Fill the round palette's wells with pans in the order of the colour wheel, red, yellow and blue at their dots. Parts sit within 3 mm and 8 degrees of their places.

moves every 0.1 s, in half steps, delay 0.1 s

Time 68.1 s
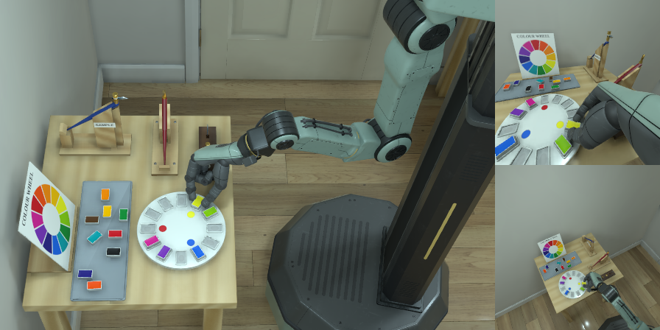C555 R490859479473583452415503552005t520538649i521572650m508553583r487550574e604853522

hold
R500500500498500501500t501502500i500498500
Rt500499500i500499500
R500500500498500501500i500501500
hold
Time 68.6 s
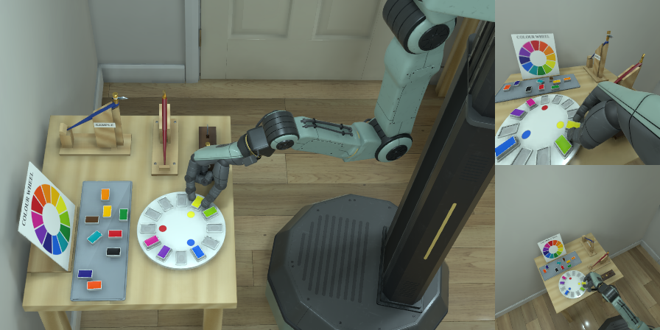C555 R490859479473583451415503552006t520537649i521572651m508553583r487550574e605853522

Rt500499500i500501500
R500498500i500502500
R500492500t500497500i499503500
R500486500t500498500i499504500m500500501r500500501
R500480500t500499500m500500503r500499503
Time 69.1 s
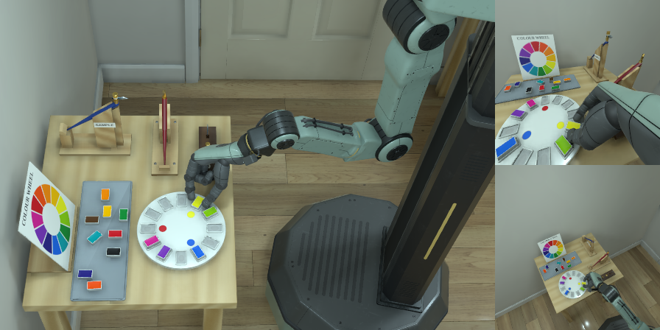C555 R490859479473582450415503552009t520535649i521574650m508553583r487550574e605853522

R498476499500502500500t500501500m500499504r500499505
R491480493500510500500m500499504
R483486487500520500500m500500503r500500503
R470492479499528502500t499500500m500501502
R457494474501534502500m500501502
